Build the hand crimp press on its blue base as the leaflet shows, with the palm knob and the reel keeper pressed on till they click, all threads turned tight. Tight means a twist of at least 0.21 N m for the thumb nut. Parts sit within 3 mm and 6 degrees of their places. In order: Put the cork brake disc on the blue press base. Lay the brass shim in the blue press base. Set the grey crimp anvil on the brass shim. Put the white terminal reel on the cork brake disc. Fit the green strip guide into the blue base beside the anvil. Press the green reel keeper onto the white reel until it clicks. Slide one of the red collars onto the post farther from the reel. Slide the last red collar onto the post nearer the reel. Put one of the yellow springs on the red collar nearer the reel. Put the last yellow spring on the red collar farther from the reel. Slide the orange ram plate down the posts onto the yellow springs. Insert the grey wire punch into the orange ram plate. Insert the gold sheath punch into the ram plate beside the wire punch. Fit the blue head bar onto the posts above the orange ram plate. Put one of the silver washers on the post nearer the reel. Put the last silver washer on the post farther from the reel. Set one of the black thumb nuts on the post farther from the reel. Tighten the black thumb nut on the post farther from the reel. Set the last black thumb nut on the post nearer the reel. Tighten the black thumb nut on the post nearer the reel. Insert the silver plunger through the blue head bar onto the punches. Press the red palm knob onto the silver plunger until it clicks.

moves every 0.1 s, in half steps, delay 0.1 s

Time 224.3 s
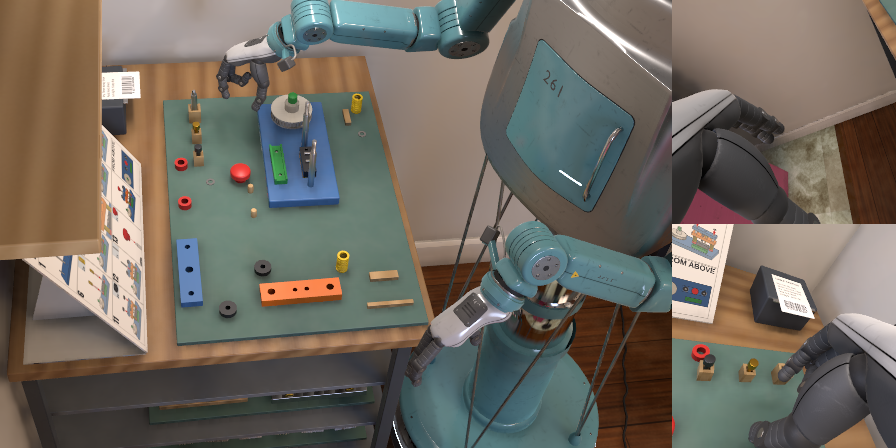C549 R476803578489597480410499543028t515517625i515576625m506544574e574767594 L563799442500600500583500555097t515512623i521394624m504394625e653773461

R416526445480510512500t500498500i500499500
R422534450481508510500t500501500i500498500
R440556462486506507500i500501500
R465574476490504505500i500499500
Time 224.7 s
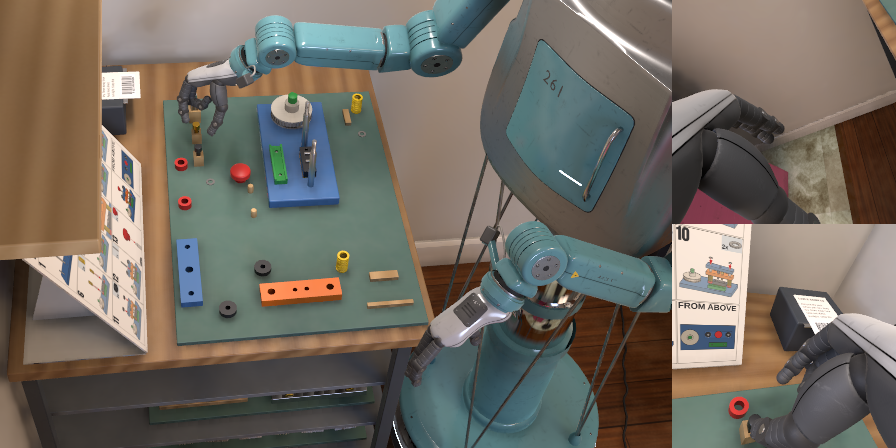C549 R459808566481592467413500549026t515518625i515573625m506544574e561767582 L563799442500600500583500555097t515512623i521394624m504394625e653773461

R486570488
R497552497
R502528501
hold
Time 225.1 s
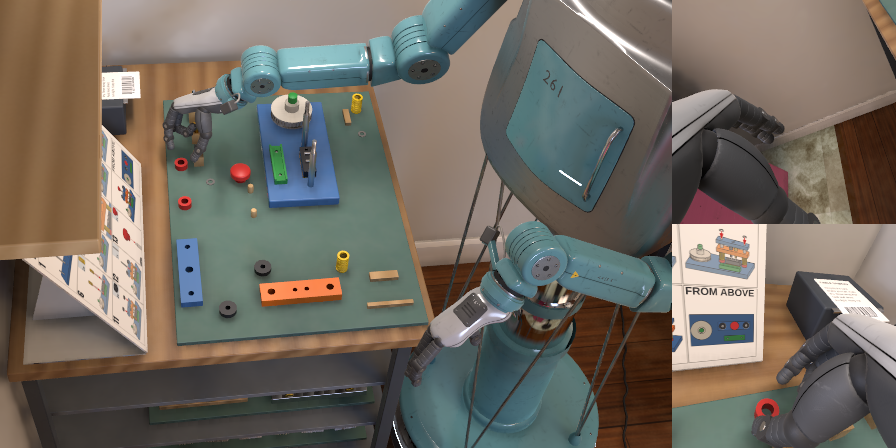C549 R454822563479591463414500551023t515520625i515573626m506544574e556766577 L563799442500600500583500555097t515512623i521394624m504394625e653773461

hold
hold
hold
R494508500
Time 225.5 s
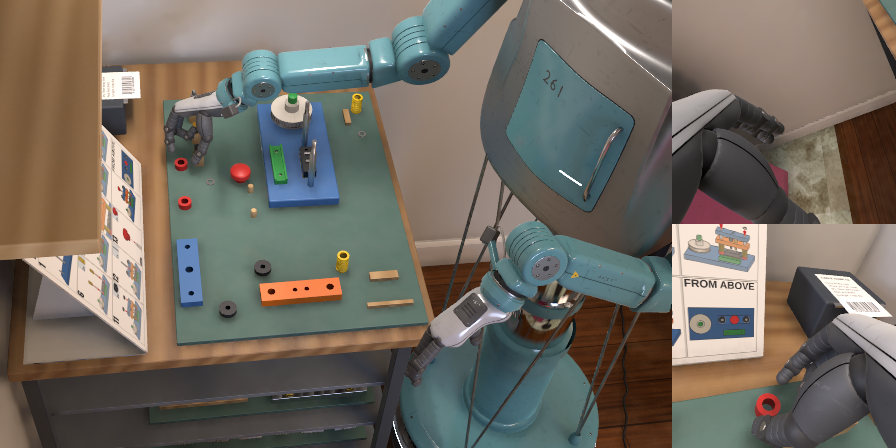C549 R454823563479591463414500551023t515520625i515573626m506544574e557766577 L563799442500600500583500555097t515512623i521394624m504394625e653773461

R490518499
R490524499
R496526499
R500518500
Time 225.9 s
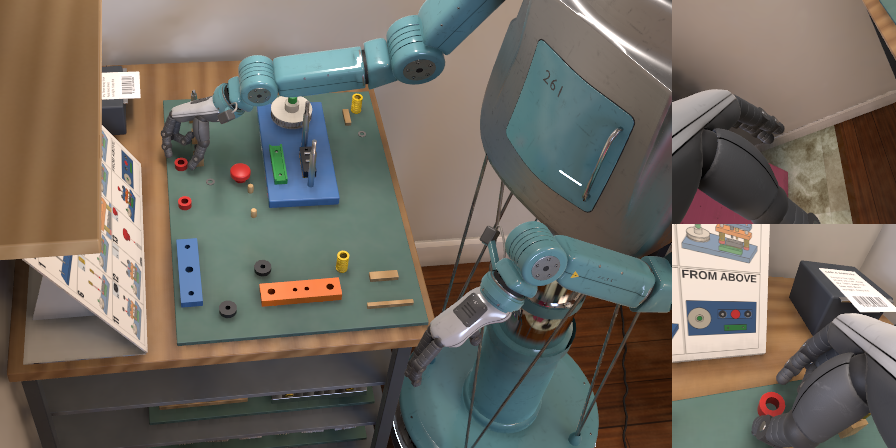C549 R452827563479591463414500551023t515520625i515573626m506544574e554765576 L563799442500600500583500555097t515512623i521394624m504394625e653773461

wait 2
Rt500503500i500497500
Rt500505500i500495500
Rt500505500i500495500
Rt500505500i500494500
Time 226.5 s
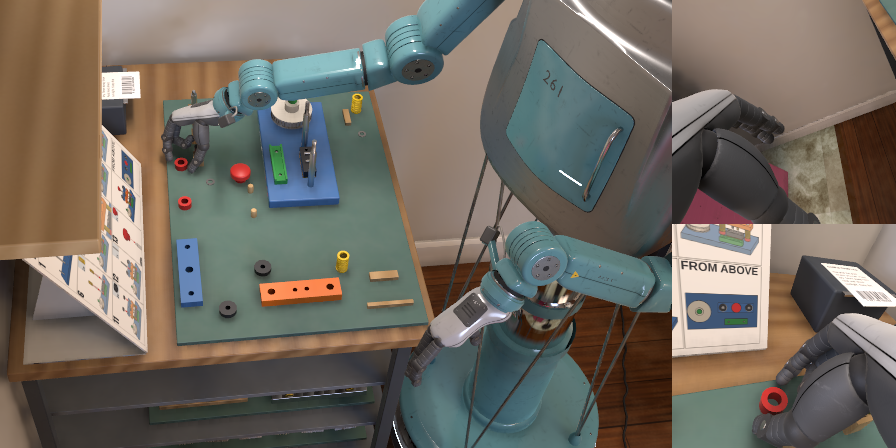C549 R452828563479591463414500551020t515522625i515571626m506544574e554765575 L563799442500600500583500555097t515512623i521394624m504394625e653773461

Rt500505500i500494500
Rt500505500i500494500
Rt500505500i500494500
Rt500502499i500498499
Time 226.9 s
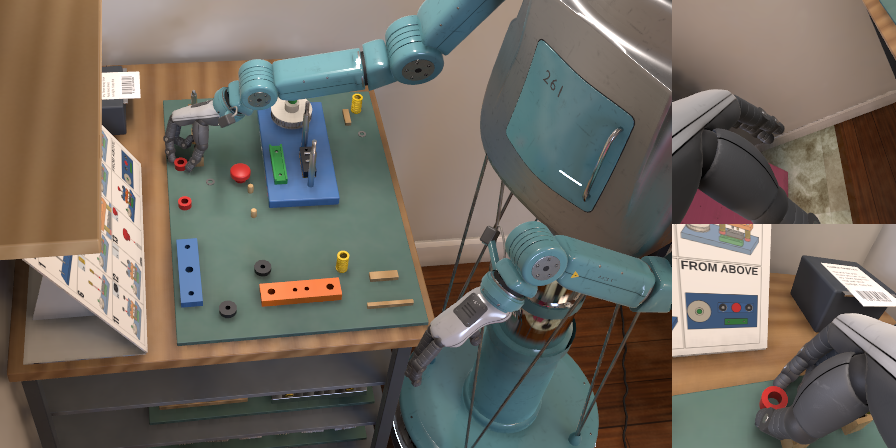C549 R452828563479591463414500551012t515527625i515565626m506544574e554765575 L563799442500600500583500555097t515512623i521394624m504394625e653773461

Rt500505498i501494498m500500499
R500502500t500507498i501493498m500500497
R500498500i501493498
R500478500m500500497
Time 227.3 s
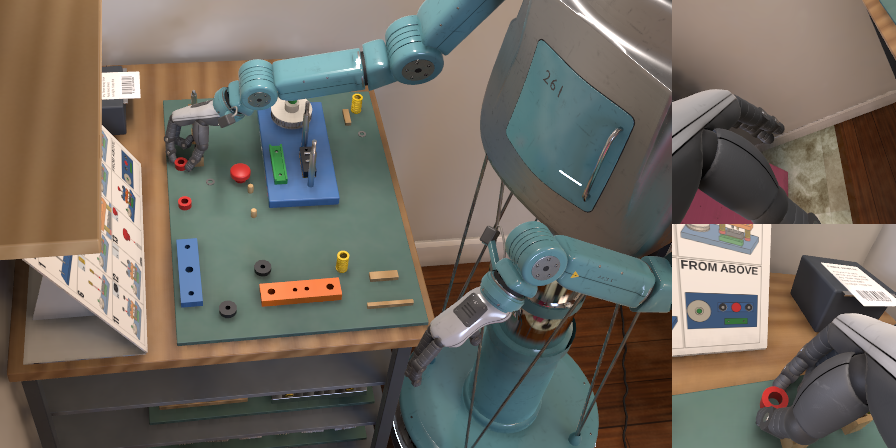C549 R452828563479591463414500551010t515528624i516563625m506544573e554765575 L563799442500600500583500555097t515512623i521394624m504394625e653773461

R500452500m500500497
R507428498m500500497e519506521
R518416497500496500500
R543422492500482500500m500500497
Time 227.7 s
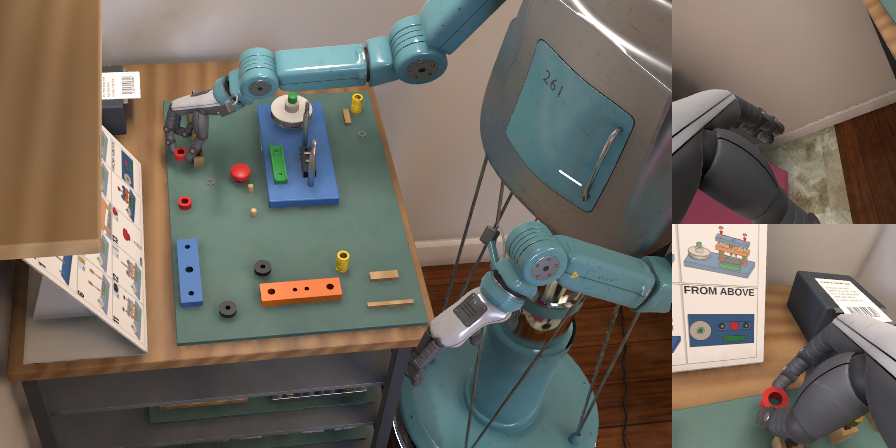C549 R453819563478591464414500551010t515528624i516562625m506544569e556766578 L563799442500600500583500555097t515512623i521394624m504394625e653773461

R568440487500466500500
R586454481500458500500
R593462479498458499500t501507498m500500497
R595464478498458499500
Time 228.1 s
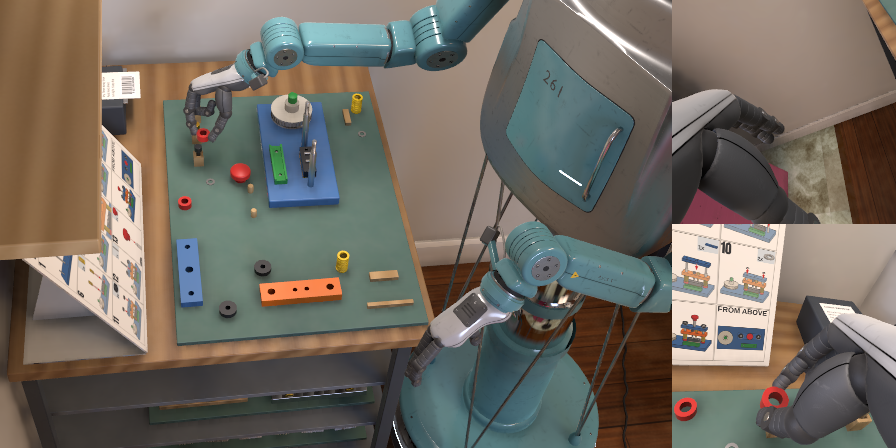C549 R466805560485591461406499533010t515528624i516562625m506544567e567767589 L563799442500600500583500555097t515512623i521394624m504394625e653773461

R593466479498458499500
R593466479498458499500
R593466479498458499500
R593464479498458499500
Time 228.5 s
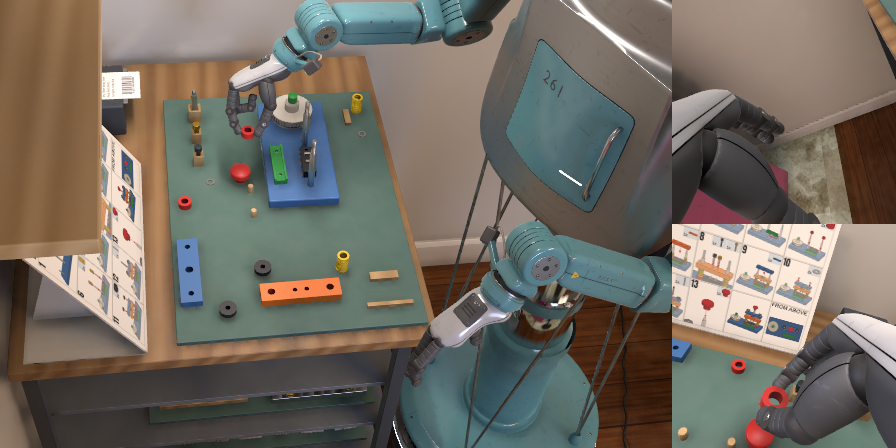C549 R486798556498591458400499505010t516529624i516563625m506544564e578763603 L563799442500600500583500555097t515512623i521394624m504394625e653773461

R592464481498460499500
R586468481500462497500
R574476484501466498500
R549500489500478500500
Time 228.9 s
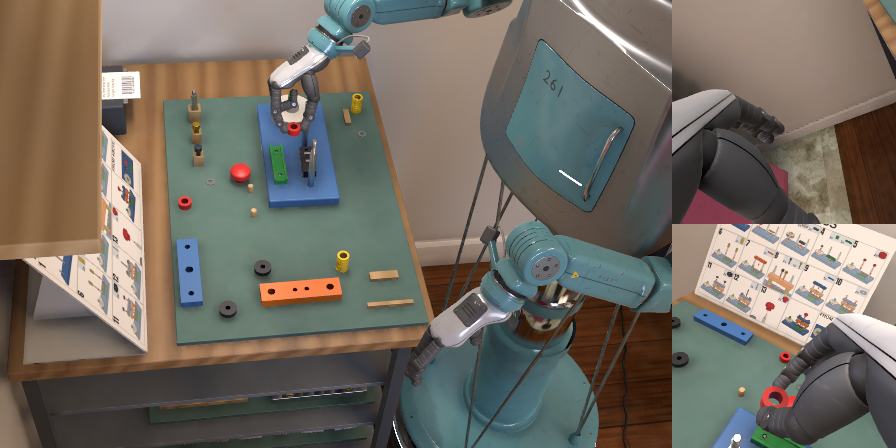C549 R506791552510591459403500477010t516529624i516563625m506544564e586756614 L563799442500600500583500555097t515512623i521394624m504394625e653773461

R522522495498490499500
R507522498
hold
hold
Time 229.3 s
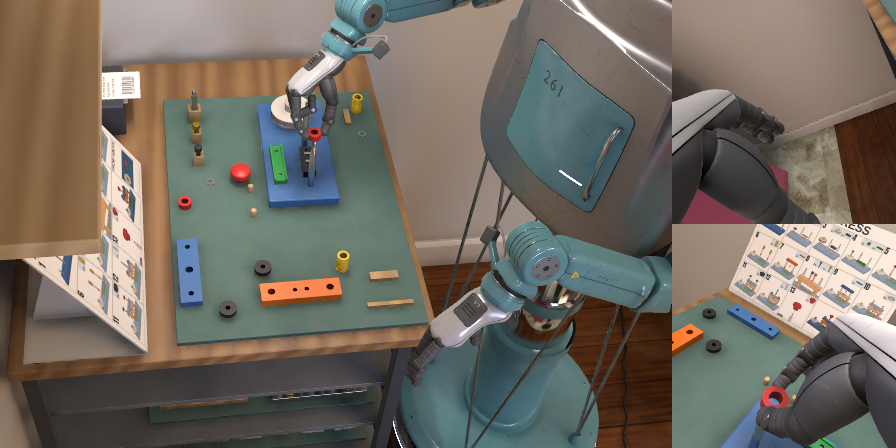C549 R512792550514591460406500467010t516529624i516563625m506544564e589754617 L563799442500600500583500555097t515512623i521394624m504394625e653773461

hold
R500506500499498502500
R498512499499498504500
R501514498
R501514498
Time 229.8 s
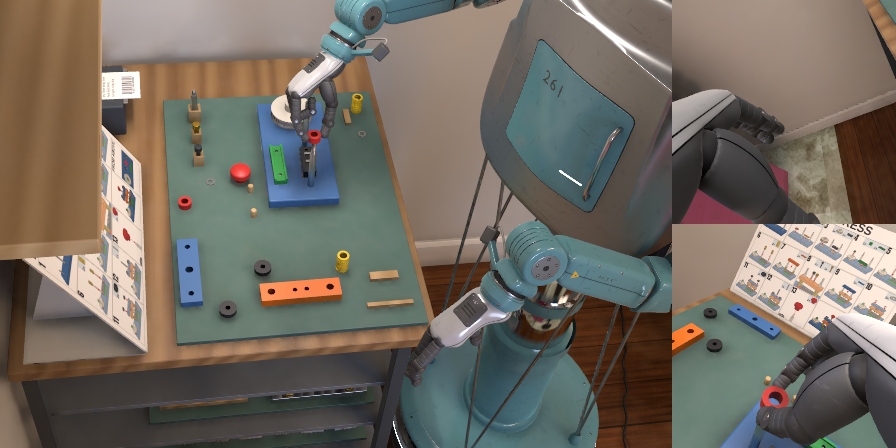C549 R512794550513591460406499466010t516529624i516563625m506544564e590754616 L563799442500600500583500555097t515512623i521394624m504394625e653773461

R500524500
R499534502
R500534500
R500528500
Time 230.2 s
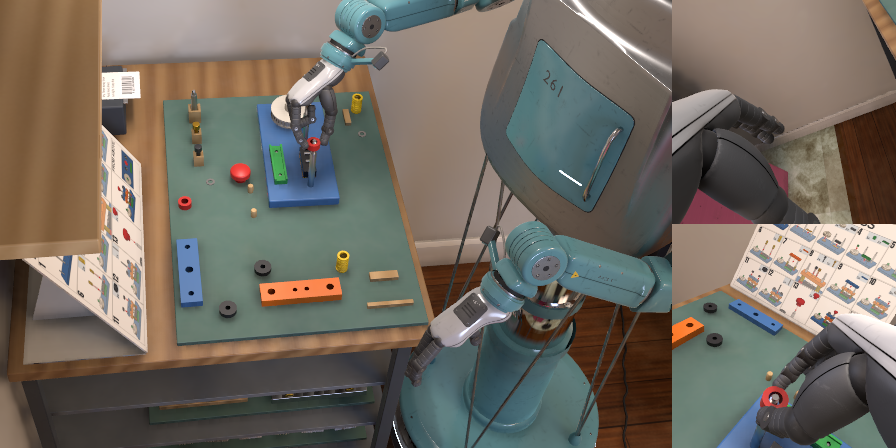C549 R512799550513591460406498466010t516529624i516563625m506544564e591755616 L563799442500600500583500555097t515512623i521394624m504394625e653773461

R500526500
R500532500
R500550500
R499564502
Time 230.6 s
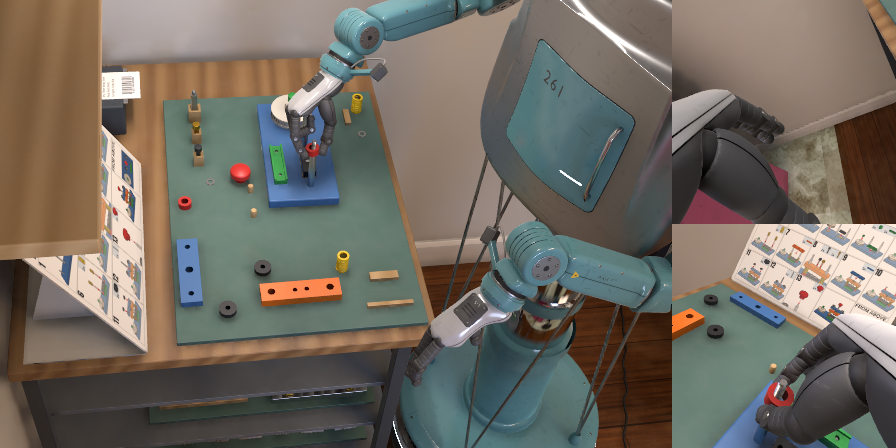C549 R512806550513591460406499466005t517532623i516559624m506544564e591757614 L563799442500600500583500555097t515512623i521394624m504394625e653773461

R500568500m500501500
R500566500t499500500i500501500m500501501
R500552500i499502501m500500502
R499536502i499501501m500500503
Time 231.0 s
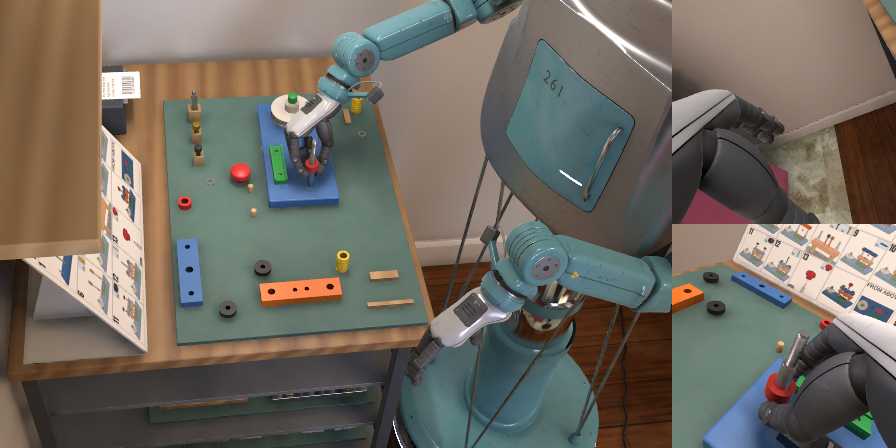C549 R512818550513591460406499466003t516533623i516558624m506544564e590758611 L563799442500600500583500555097t515512623i521394624m504394625e653773461

R500518500
Rt500501500i500499500m500500502
Rt499502500i500498499
Rt500503500i501497499
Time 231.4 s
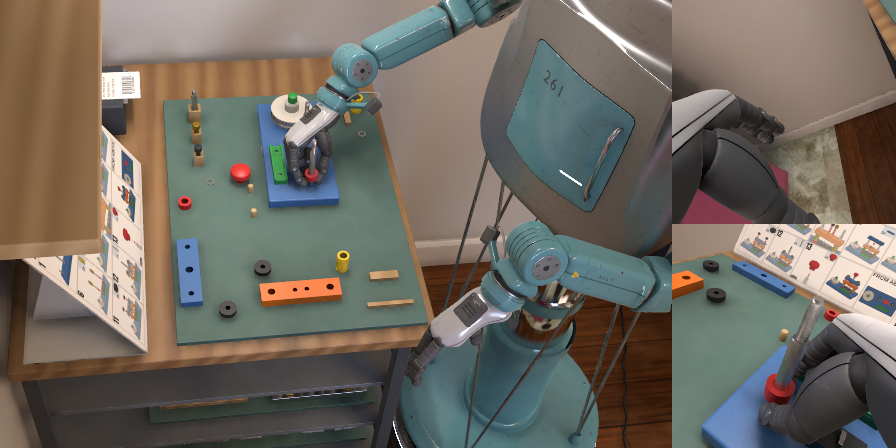C549 R512823550513591460406498466005t516532623i516559625m507544567e589759610 L563799442500600500583500555097t515512623i521394624m504394625e653773461

Rt500504500m500500499
Ri501497499m500500498
Rt500503500i500499500m500500499
Rt499498500i499505501m500500502
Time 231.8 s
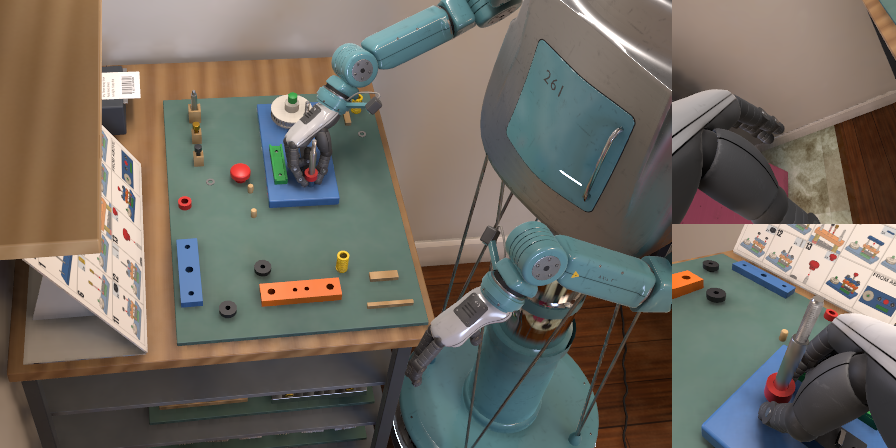C549 R512823550513591460406498466003t516533624i517557624m507544567e589759610 L563799442500600500583500555097t515512623i521394624m504394625e653773461

Rt499492500i498511501m500499505
Rt499490500i499513501m500500504
Rt499490501
Rt499491501m500500502
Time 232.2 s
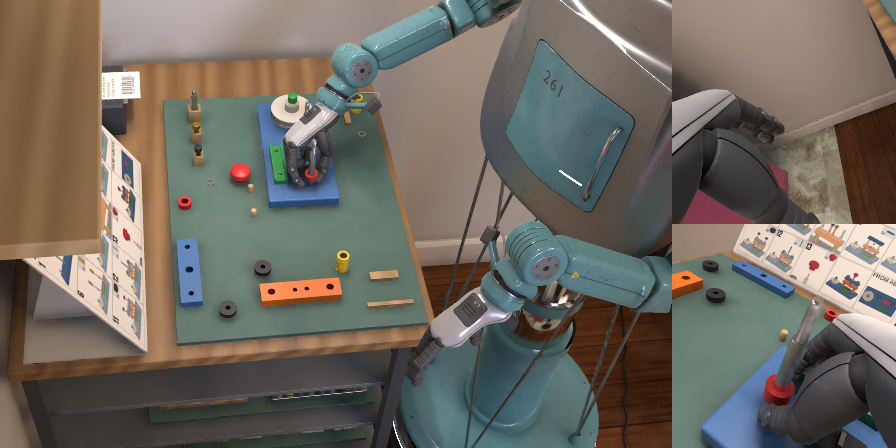C549 R512823550513591460406498466010t516529623i515566625m507543570e589759610 L563799442500600500583500555097t515512623i521394624m504394625e653773461

Rt499492501
Rt498492501m500500502
Rm500500502
hold
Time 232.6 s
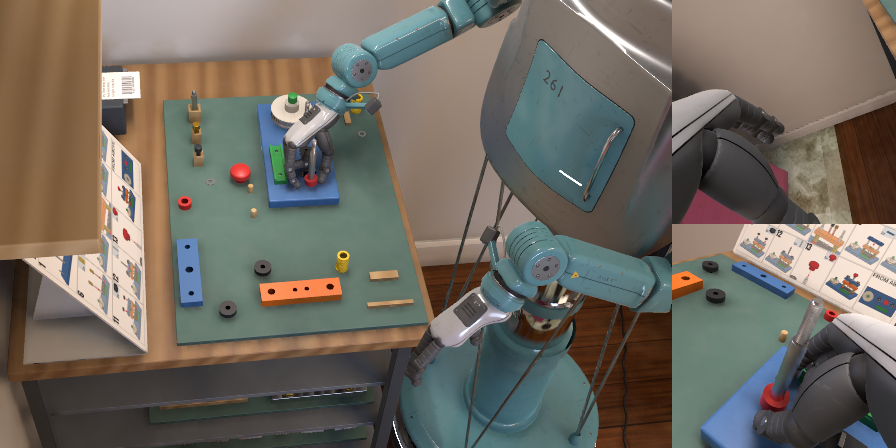C549 R512823550513591460406498466018t516524624i515571625m507543572e589759610 L563799442500600500583500555097t515512623i521394624m504394625e653773461

Rm499500502
Rt497495501
hold
Rt497493500i500502500
hold
R503500503t497493500
R502478501t497494500
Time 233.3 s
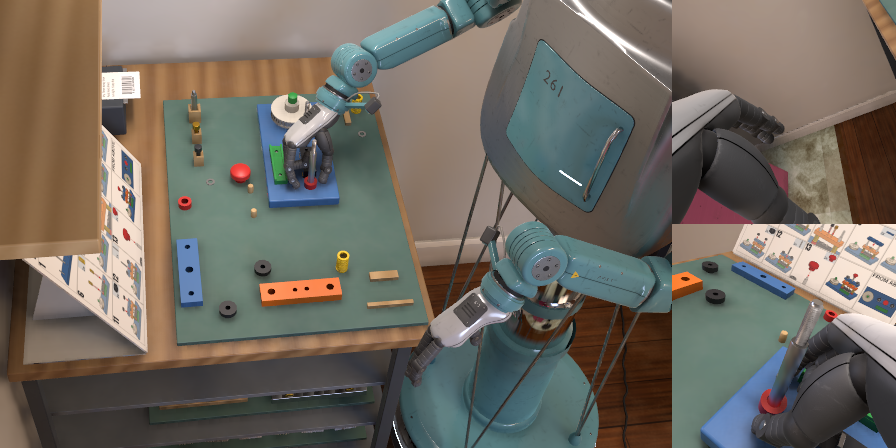C549 R512823550513591460406498466023t516520624i516572625m506544574e589759610 L563799442500600500583500555097t515512623i521394624m504394625e653773461

R502450501
R500420500t500502500
R500400500t502505500
R498390499e502484520
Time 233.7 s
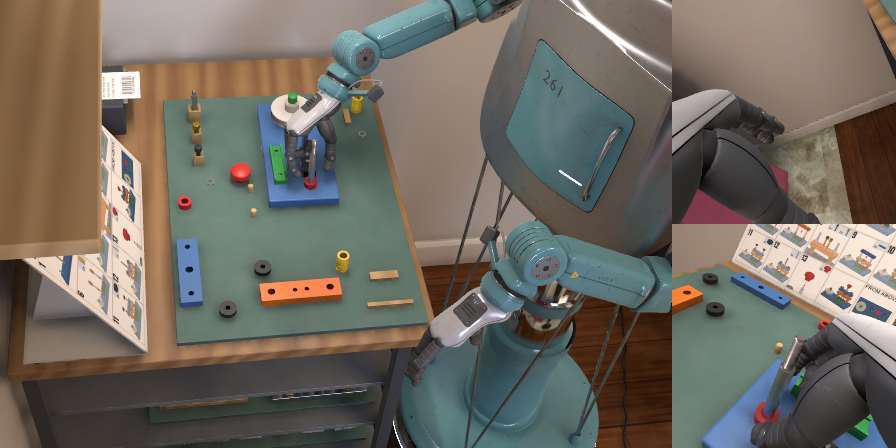C549 R512813550513591460406498466028t513515624i516573625m506544574e590757613 L563799442500600500583500555097t515512623i521394624m504394625e653773461

R491394498500502500500
R460430492500512500500
R426472485498520499500t500501500
R406512481498526499500
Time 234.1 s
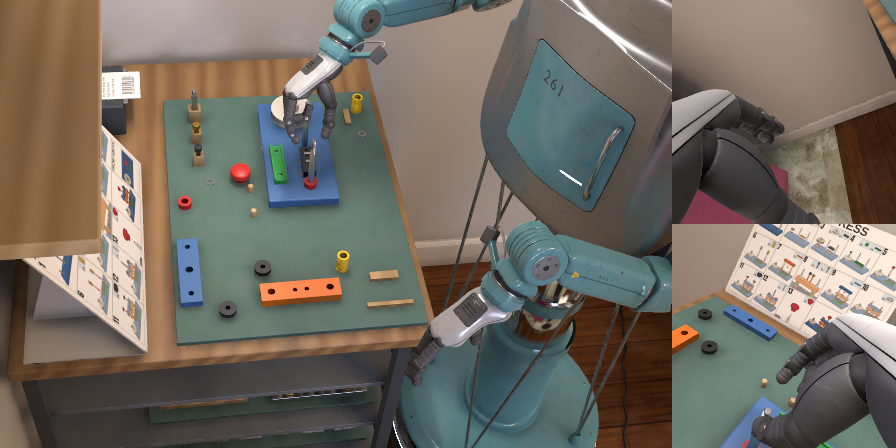C549 R509793549511591460405498470024t515520624i516573625m506544574e588756615 L563799442500600500583500555097t515512623i521394624m504394625e653773461

R401536481500528500500
R402548480500528500500
R402550480500528500500
R402550480500528500500
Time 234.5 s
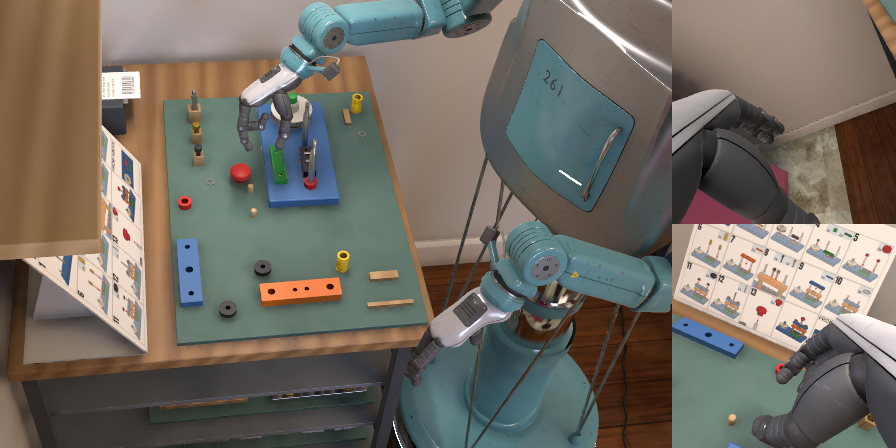C549 R488798545504590457401499488023t515520624i516573625m506544574e575763603 L563799442500600500583500555097t515512623i521394624m504394625e653773461

R402550480502528501500
R406550481502526501500
R412550483502526501500
R435550487500520500500
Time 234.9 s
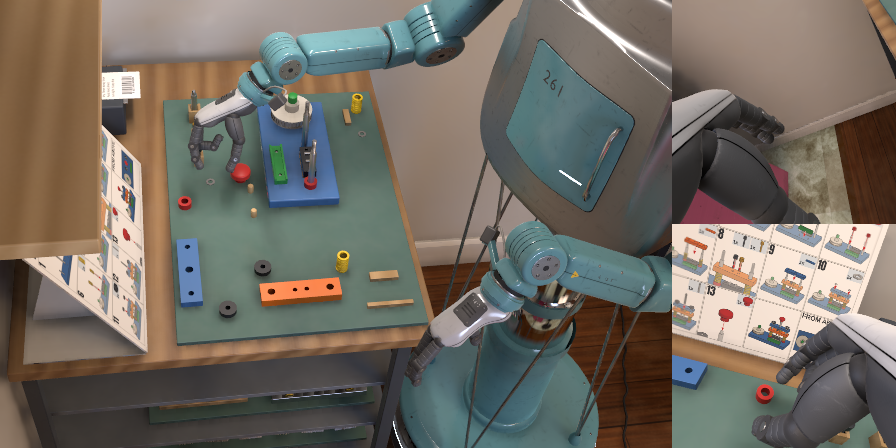C549 R468809541497590457400500508023t515520624i516573625m506544574e562766587 L563799442500600500583500555097t515512623i521394624m504394625e653773461

R461550491502512501500
R483550496502506501500
R496548499
R500530500
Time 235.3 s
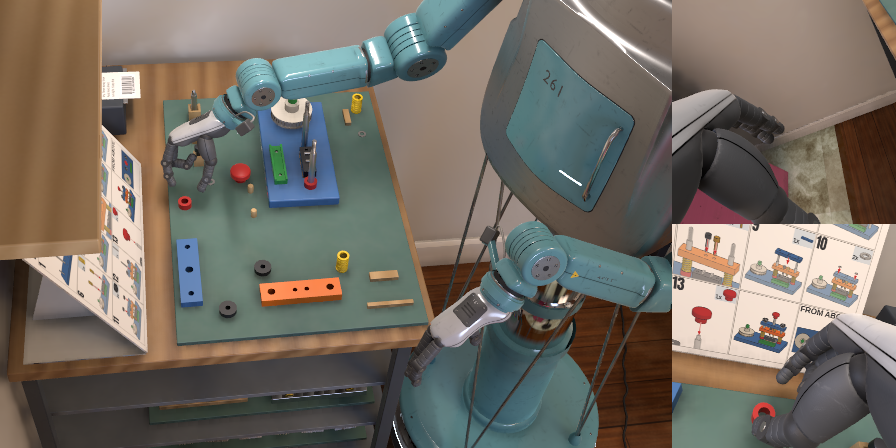C549 R458819539493591458402500518023t515520624i516573625m506544574e554765577 L563799442500600500583500555097t515512623i521394624m504394625e653773461

hold
R500500500
hold
hold
R496508499
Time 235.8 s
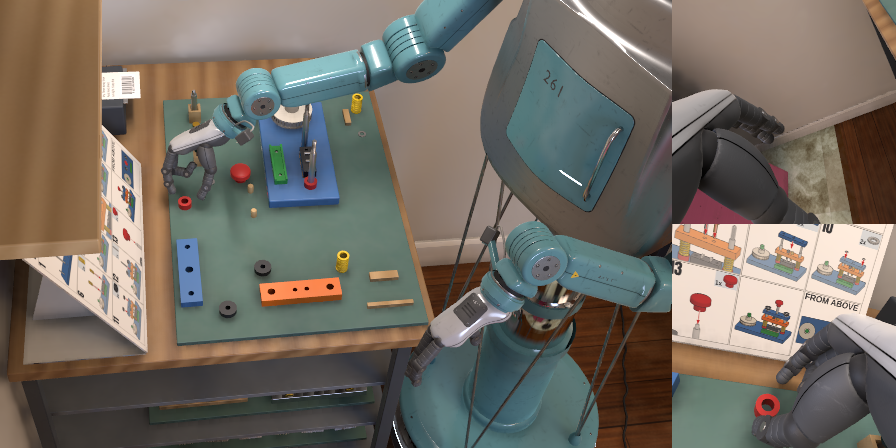C549 R458823539492591458402500518023t515520624i516573625m506544574e554765576 L563799442500600500583500555097t515512623i521394624m504394625e653773461

R493518496
R493526496
R497528497
R500518500
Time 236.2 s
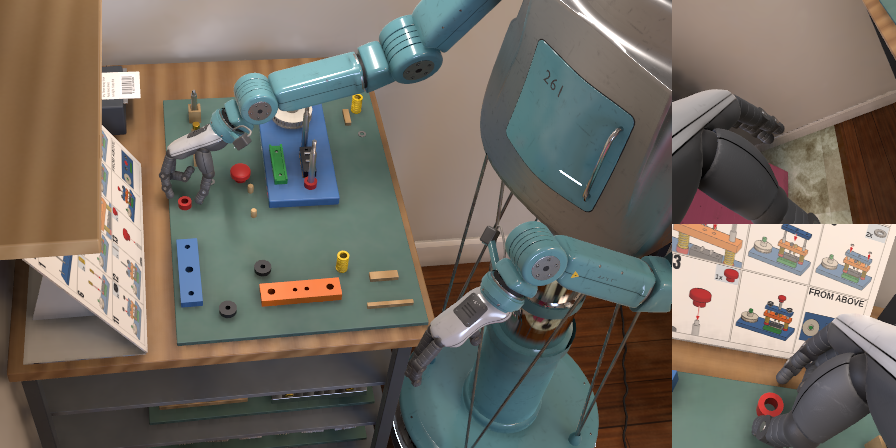C549 R456826539492591458402500518023t515520624i516573625m506544574e552764574 L563799442500600500583500555097t515512623i521394624m504394625e653773461

hold
hold
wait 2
Rt500505500i499495500
hold
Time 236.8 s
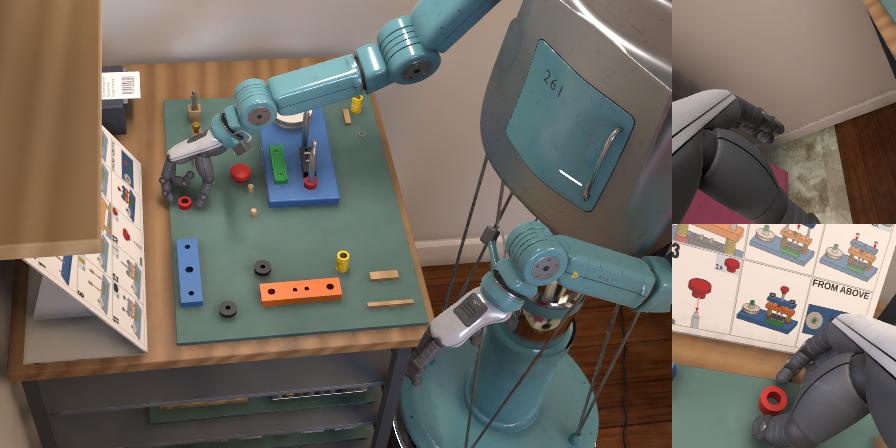C549 R456828539492591458402500518023t515521624i516573625m506544574e551764574 L563799442500600500583500555097t515512623i521394624m504394625e653773461

Rt500505500i500495500
Rt500505500i500494500
Rt500505500i500494500
Ri500494500
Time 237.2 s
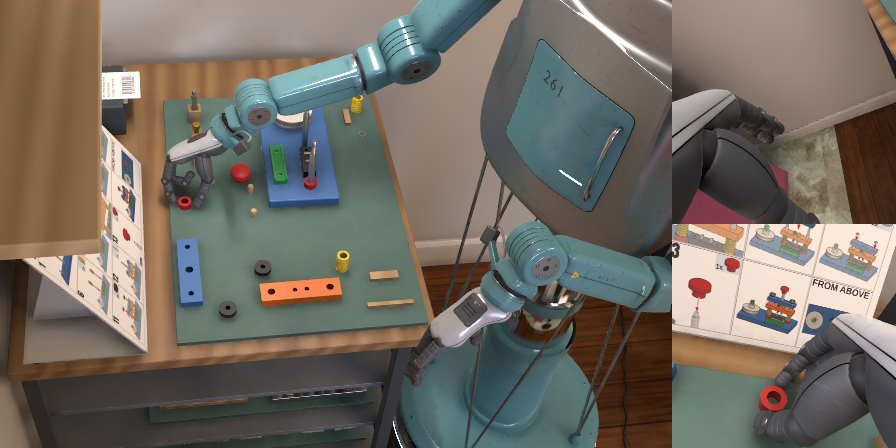C549 R457828539492591458402500518016t515525625i515568626m506543574e551764574 L563799442500600500583500555097t515512623i521394624m504394625e653773461

Rt499505500i500494500
Rt499505500
Rt500504499i501496499m500500499
Rt500506498i501494498m501500497
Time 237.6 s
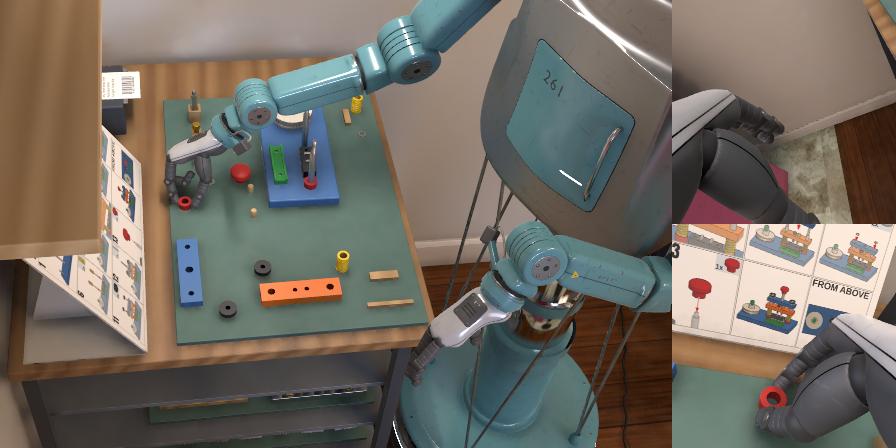C549 R457828539492591458402500518010t515528625i515563626m506543574e551764574 L563799442500600500583500555097t515512623i521394624m504394625e653773461

R500490500
R500468500t500507499i500493499m500500497
R509454508500496500500i501494499m500500497
R527450520500492500500t501507499m500500497
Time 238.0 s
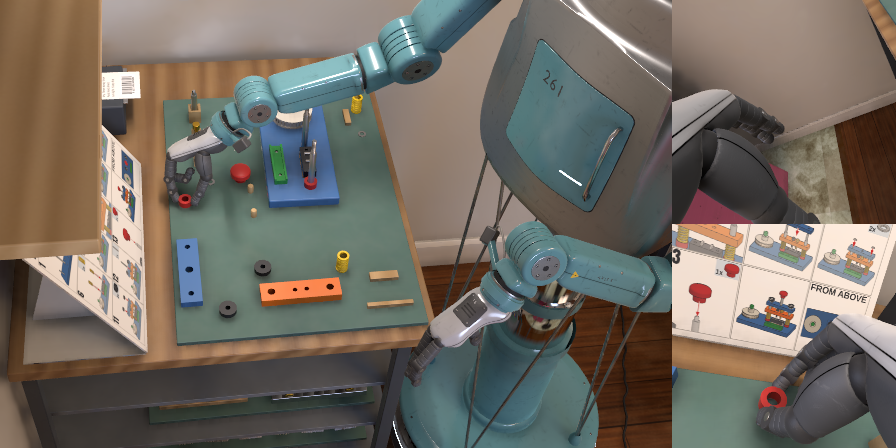C549 R457825539492591458402500518009t515529625i515562626m507544571e552764574 L563799442500600500583500555097t515512623i521394624m504394625e653773461

R548452536500486500500
R566452546500480500500
R572452551500478500500t501507498i501493498m500500499
R575454550498478499500t501508498i501492498m500500499
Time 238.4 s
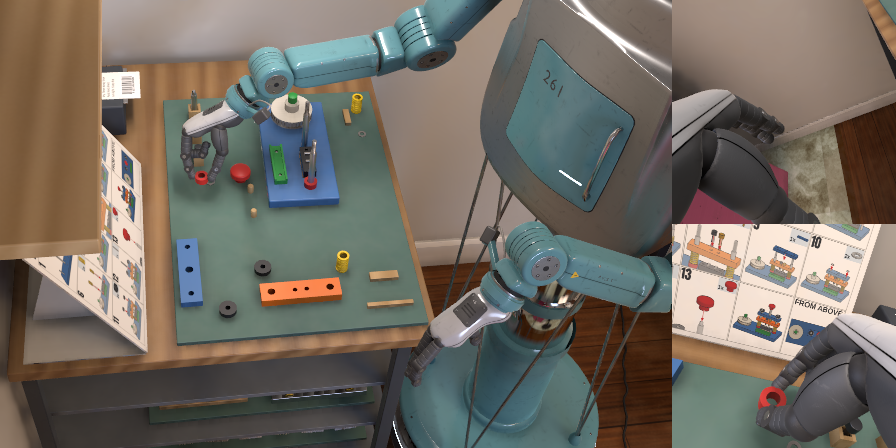C549 R468814547496591458400499507009t515529625i516562626m507544569e564765592 L563799442500600500584500555097t515512623i521394624m504394625e653773461

R577454552498476499500t501509498m500500498
R575452553498476499500i501491497m500500498
R575452553498478499500m500500497
R574454552498478499500m500501498
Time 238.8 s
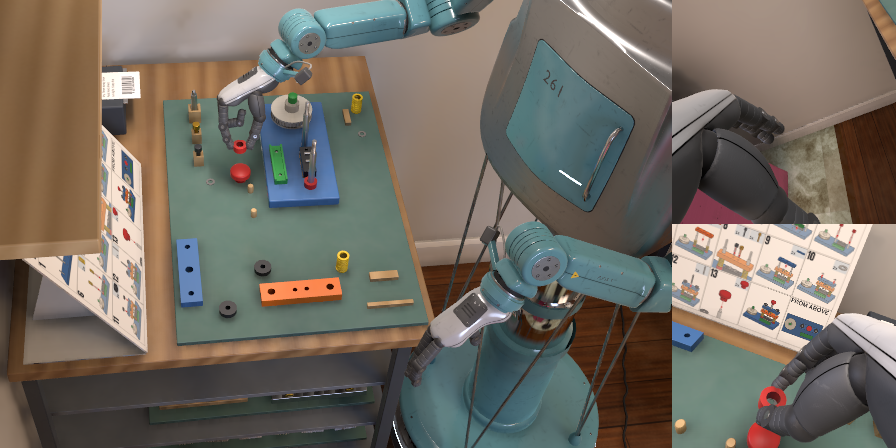C549 R484804558503591458400499491009t515529625i516562626m507544567e575758610 L563799442500600500583500555097t515512623i521394624m504394625e653773461

R574454552500476500500
R575452553500476500500
R572456551498478499500
R565460547498480499500
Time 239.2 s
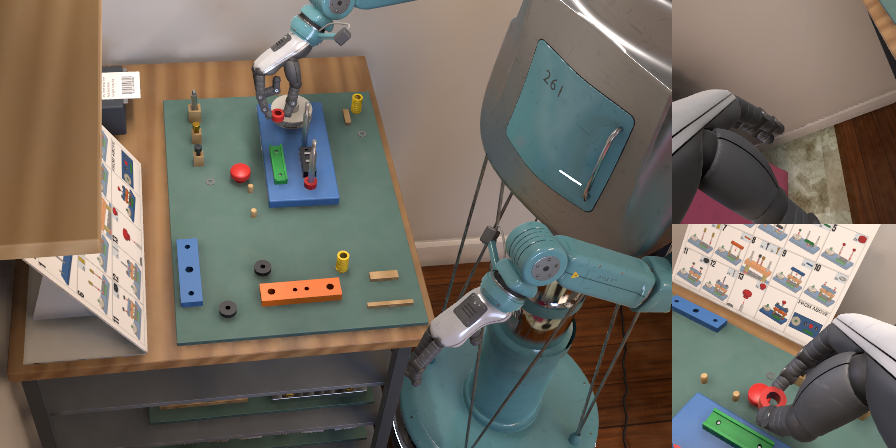C549 R498795567509591459403499477009t515529625i516561626m507545565e584749621 L563799442500600500583500555097t515512623i521394624m504394625e653773461

R548478536498486499500
R527508520498492499500
R511522509t502508498i501493498
R502516504t502506499i501494499
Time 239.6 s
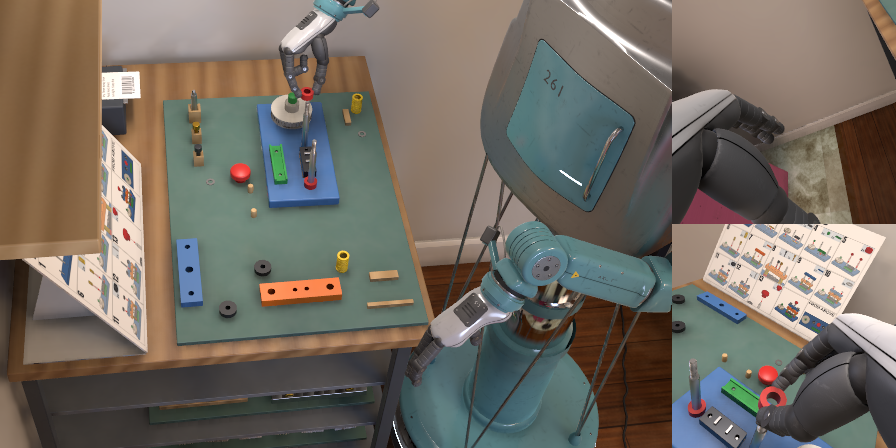C549 R509791575513591460406499467009t515529625i516561626m507545565e592742627 L563799442500600500583500555097t515512623i521394624m504394625e653773461

Rm500499502
hold
Rt500507498
hold
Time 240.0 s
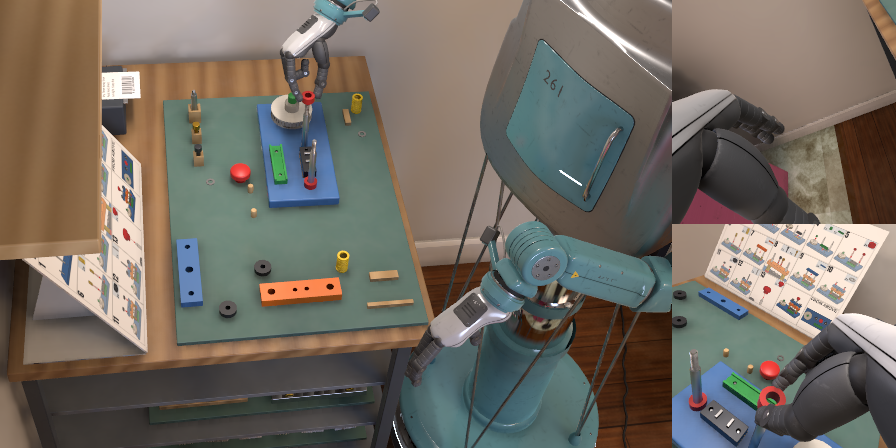C549 R509793575514590460406500467009t516529625i516562626m507544566e592743627 L563799442500600500583500555097t515512623i521394624m504394625e653773461

R500502500
R500504500503498500500
R500508500
R500514500
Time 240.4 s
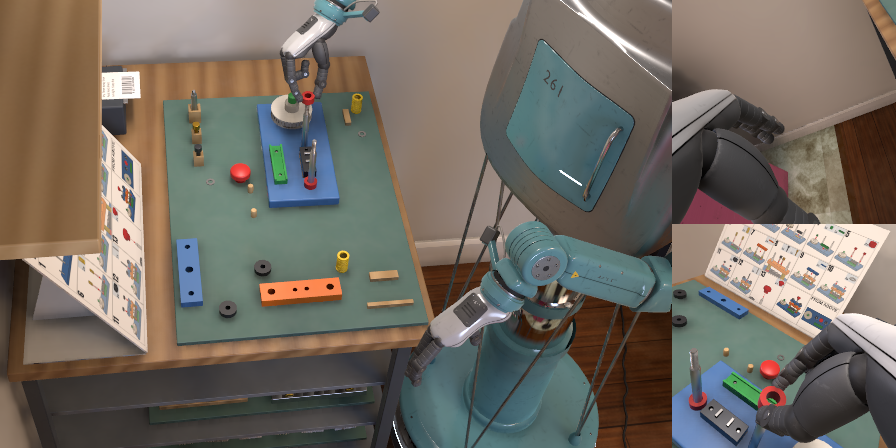C549 R509793575514591460406500466009t516529625i516562626m507544567e592743627 L563799442500600500583500555097t515512623i521394624m504394625e653773461

R500524500
R500534500
R500534500
R500528500
